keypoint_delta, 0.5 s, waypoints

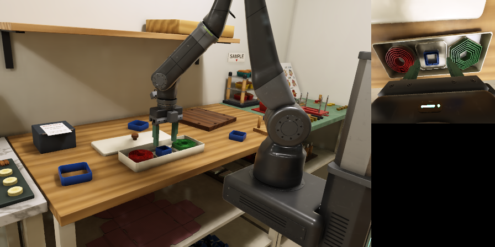R -51 350 905, 0 100 0, 76 0 66, 68. Base. Camera 1270, 2 30 95, 100 -6 0

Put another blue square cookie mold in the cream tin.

R633477635491499511508500489 B500500500
